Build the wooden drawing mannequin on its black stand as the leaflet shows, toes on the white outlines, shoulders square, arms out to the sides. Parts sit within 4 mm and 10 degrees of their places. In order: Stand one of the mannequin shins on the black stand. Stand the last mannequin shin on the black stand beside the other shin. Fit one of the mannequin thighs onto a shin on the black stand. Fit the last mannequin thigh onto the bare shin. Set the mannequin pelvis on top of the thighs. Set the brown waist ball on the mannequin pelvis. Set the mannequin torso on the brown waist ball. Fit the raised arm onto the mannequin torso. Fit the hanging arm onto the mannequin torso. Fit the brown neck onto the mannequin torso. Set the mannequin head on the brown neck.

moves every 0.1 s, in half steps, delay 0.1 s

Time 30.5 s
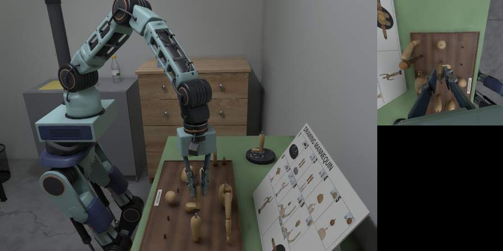C523 R503623435501600500402501482021e457509494

R559470580500506500500e513484553
R562494587500508500500e519496551
R563504589500508500500e522504547
R563506591502506499500e522508547
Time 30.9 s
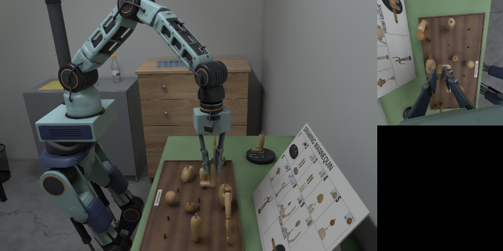C523 R515618452501600500401501487021e459505505

R563508591502506499500e523510545
R563508589502506499500
R563508589502506499500
R563508589501506497500
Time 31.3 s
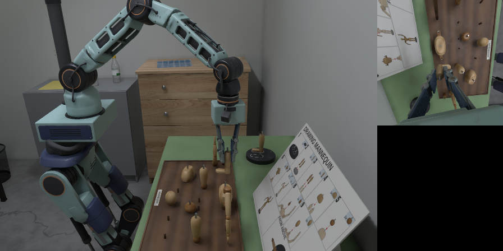C523 R528619472501600500400501492021e464507515

R563508591499506498500
R563508589500506500500
R564506588502506499500
R564506588501506497500
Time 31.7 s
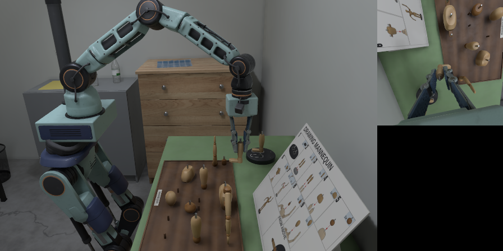C523 R542621492501600501400501496021e469512524

R563508589501506497500
R563508591500506500500
R564508588500506500500
R562508587501506497500
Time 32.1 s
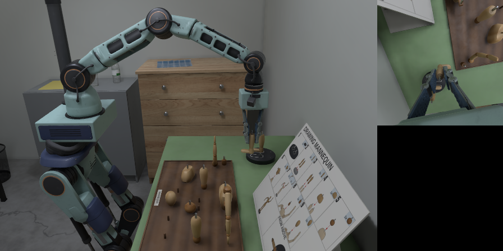C523 R555622512501600501400501501021e474521532

R557512580501506497500
R547518567501506497500
R531526543
R515528520
